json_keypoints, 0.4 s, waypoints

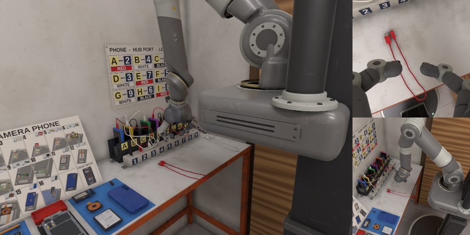R 473 -91 934, 34 -25 -91, -39 -91 10, 27, tips 0 -26 158, 30 124 157, 0 24 160, -30 124 158. Base. Camera -153 535 1267, 68 -68 -27, -72 -70 -4
{"arm": {"points": [432.2, -61.8, 1043.1, 482.2, -69.9, 931.8, 463.8, -112.9, 936.5], "thumb": [0.0, -26.2, 158.1], "index": [30.3, 124.3, 157.2], "middle": [0.0, 24.1, 160.4], "ring": [-30.3, 123.7, 157.9]}, "base": [0.0, 0.0, 0.000]}

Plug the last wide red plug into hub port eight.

{"arm": {"points": [487.7, -35.3, 952.7, 537.6, -43.3, 841.4, 519.3, -86.3, 846.1], "thumb": [0.0, -26.3, 157.9], "index": [30.3, 124.3, 157.3], "middle": [0.0, 24.2, 160.4], "ring": [-30.3, 125.2, 157.3]}, "base": [0.1, -0.1, 0.000]}
